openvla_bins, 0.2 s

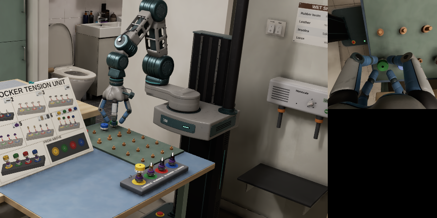R -216 46 2005, -8 95 31, -100 -6 -7, 40, tips 0 -29 157, 30 0 157, 0 30 157, -29 0 157. Base. Camera 722, 9 -95 -31

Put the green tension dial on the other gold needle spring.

127 131 129 128 128 128 63 128 128 128 128 128 128 128 128 128 128 128 128 128 128 128
